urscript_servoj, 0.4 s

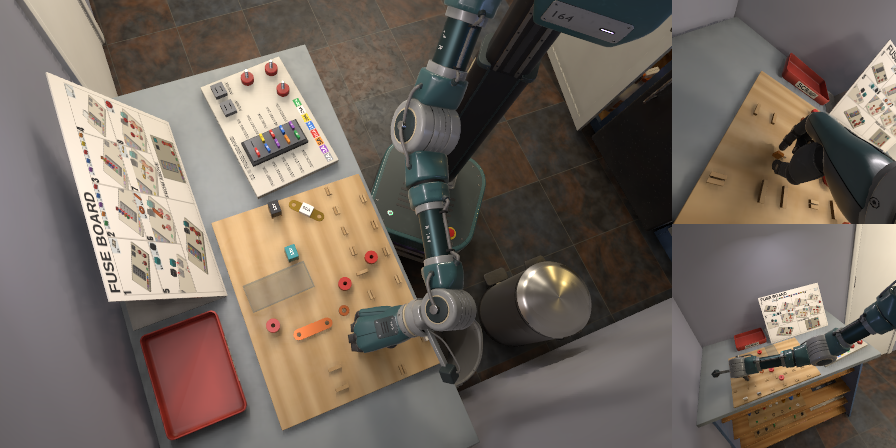R joints 42 2 -35 52 -17 -85 87, 669 -131 31, 3 -6 -100, 51 -86 7, 7, tips 15 31 125, 16 64 126, 6 44 74, -10 41 65, -21 39 59. Torso joints 871. Base. Camera 796 -244 1045, -32 -2 -95, -31 95 8
servoj([0.7381, 0.0362, -0.6106, 0.9014, -0.2930, -1.4792, 1.5238])
rq_move(236)
set_thumb([0.015, 0.031, 0.125])
set_index([0.016, 0.064, 0.126])
set_middle([0.006, 0.044, 0.074])
set_ring([-0.010, 0.041, 0.065])
set_little([-0.021, 0.039, 0.059])
set_torso([0.871])
set_base([0.000, 0.000, 0.0000])

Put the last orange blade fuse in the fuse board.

servoj([0.7379, 0.0364, -0.6100, 0.9019, -0.2931, -1.4797, 1.5247])
rq_move(255)
set_thumb([0.015, 0.040, 0.125])
set_index([0.017, 0.056, 0.126])
set_middle([0.006, 0.043, 0.074])
set_little([-0.021, 0.039, 0.060])
